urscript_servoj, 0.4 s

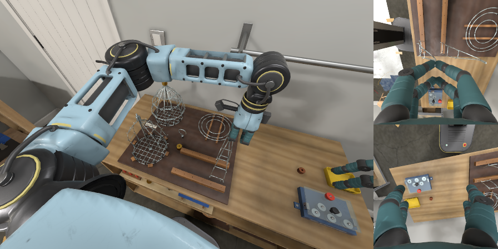R joints 110 71 -90 121 105 -103 -39, 387 -275 348, 0 0 -100, 0 100 0, 112, tips 19 -66 131, 19 66 131, -19 66 131, -19 -66 131. L joints 99 22 -89 100 -80 93 87, 420 22 296, -3 0 -100, 99 16 -3, 0, tips 19 5 130, 19 -7 131, -19 -5 130, -19 6 130. Torso joints 769. Base. Head 30 50. Camera 121 36 664, 55 32 -77, 50 -87 0
servoj([1.9173, 1.2459, -1.5715, 2.1104, 1.8382, -1.7917, -0.6765]) # right
rq_move(0) # right
set_thumb([0.019, -0.066, 0.131]) # right
set_index([0.019, 0.066, 0.131]) # right
set_middle([-0.019, 0.066, 0.131]) # right
set_ring([-0.019, -0.066, 0.131]) # right
servoj([1.7281, 0.3910, -1.5584, 1.7402, -1.3876, 1.6204, 1.5182]) # left
rq_move(255) # left
set_thumb([0.019, 0.005, 0.130]) # left
set_index([0.019, -0.007, 0.131]) # left
set_middle([-0.019, -0.005, 0.130]) # left
set_ring([-0.019, 0.006, 0.130]) # left
set_torso([0.769])
set_base([0.000, 0.000, 0.0000])
set_head([0.5228, 0.8729])

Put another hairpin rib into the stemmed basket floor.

servoj([1.7505, 0.6504, -1.5212, 1.9691, -1.3491, 1.6731, 1.4238]) # left
set_thumb([0.019, -0.006, 0.125]) # left
set_index([0.019, 0.012, 0.121]) # left
set_middle([-0.019, 0.011, 0.121]) # left
set_ring([-0.019, -0.010, 0.121]) # left
set_base([0.000, 0.000, 0.0001])
